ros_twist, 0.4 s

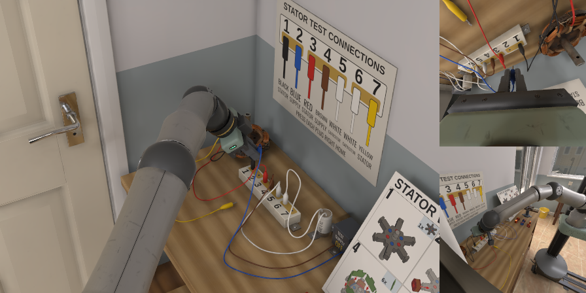R 557 -598 931, -8 -60 -79, 92 -35 17, 10. Camera -467 28 1859, 71 -37 -60, -47 -88 -2

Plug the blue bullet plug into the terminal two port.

twist: {linear: {x: 0.010, y: -0.016, z: -0.082}, angular: {x: 0.17, y: 0.33, z: 0.41}}
gripper: {position: 0.000}
